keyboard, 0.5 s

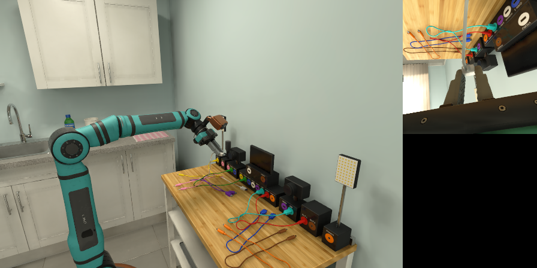R 76 377 1011, 61 65 -45, 60 0 80, 18. Camera 1482, -1 27 96, 100 3 0

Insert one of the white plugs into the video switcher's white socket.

> a28 r101 s89 q15 x8
